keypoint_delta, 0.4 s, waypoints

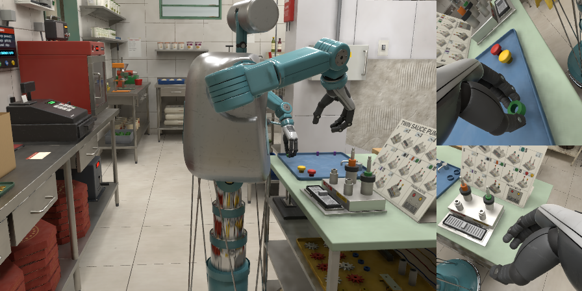R 302 194 1094, -35 83 43, 93 33 13, 40, tips 15 19 125, 21 74 125, 4 74 125. L 346 479 1846, 0 100 1, -34 -1 94, 19, tips 15 -28 125, 24 -61 126, 7 -61 125. Base. Camera 529, 0 23 97, 100 0 0

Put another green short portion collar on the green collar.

R500500500505502500496499499t500500500i500499500m500500499 L546418391504501483496500511t501490498i499503499m500503499 B500500500
